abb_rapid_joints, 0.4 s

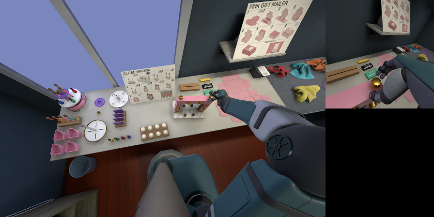R joints -59 33 113 -10 37, 336 525 274, -21 35 -91, 86 51 0, 43, tips 13 17 124, 24 76 125, 6 76 125. Torso joints 766. Base. Head 80 67. Camera -50 230 913, 7 38 -92, 99 -17 0
MoveAbsJ [-59.1,33.4,113.0,-9.6,36.8], vmax, fine, tool0;
g_MoveTo 43.5;
Set_thumb [12.9,17.3,123.9];
Set_index [24.0,75.5,125.3];
Set_middle [6.2,76.0,125.2];
Set_torso [765.9];
Set_base [0.0,0.0,0.0];
Set_head [80.1,67.0];

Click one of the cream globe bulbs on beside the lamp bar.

MoveAbsJ [-59.1,32.8,113.1,-9.1,36.7], vmax, fine, tool0;
g_MoveTo 43.6;
Set_thumb [14.8,17.3,124.0];
Set_index [24.0,76.6,125.3];
Set_middle [6.2,75.9,125.1];
Set_head [80.0,67.0];
